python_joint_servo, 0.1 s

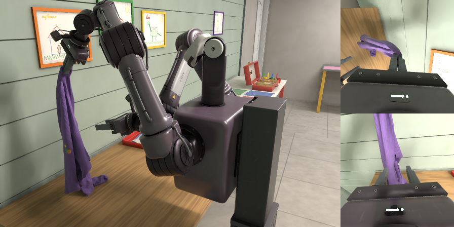R joints 155 -13 -111 124 -76 -25 44, 466 62 1122, 96 11 -24, 12 -99 0, 50. L joints 160 8 -131 70 -70 42 43, 590 111 1327, 59 3 -80, 79 -24 57, 3. Torso joints 663. Base. Camera -260 780 1486, 49 -82 -31, -86 -52 0
right.servo_j([2.700, -0.219, -1.940, 2.171, -1.328, -0.428, 0.767])
right.gripper.move(0.050)
left.servo_j([2.789, 0.142, -2.287, 1.217, -1.221, 0.731, 0.750])
left.gripper.move(0.003)
torso.move(0.663)
base.move(0.000, 0.000, 0.000)

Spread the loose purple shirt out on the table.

right.servo_j([2.696, -0.219, -1.941, 2.169, -1.323, -0.430, 0.764])
left.servo_j([2.786, 0.167, -2.260, 1.241, -1.227, 0.689, 0.627])
left.gripper.move(0.000)
torso.move(0.664)
